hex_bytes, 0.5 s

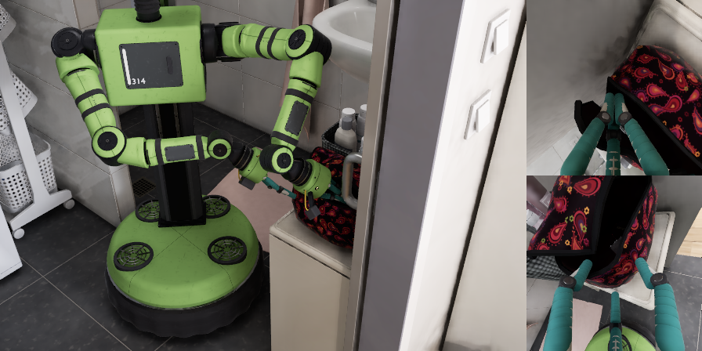R 58 986 1269, 82 58 -5, -1 -8 -100, 71. L 190 940 1159, 76 63 14, -61 77 -18, 2. Camera 1105, -1 60 80, 100 2 0

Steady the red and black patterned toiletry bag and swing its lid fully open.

8197FE7F27F97FC80851E7D185F8A2800800800FF8
